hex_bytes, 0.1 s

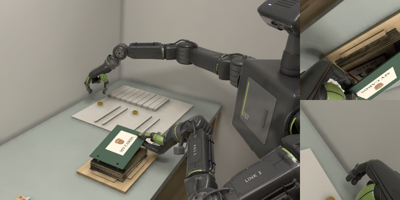R -209 602 1349, 0 100 -1, -100 0 7, 50, tips 15 14 124, 23 79 125, 7 79 125, -10 40 66, -21 39 59. L 6 581 928, -91 -3 42, -5 -98 -18, 0, tips 15 -39 124, 24 -53 126, 7 -53 125, -10 -43 56, -22 -41 51. Base. Camera 1528, 3 42 90, 100 -7 0

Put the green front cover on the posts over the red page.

8008008008008008007C68008008008008008008008008008008008008008008008017F67F5800800800FFF800800800800800800800800800800800800800800800800800800
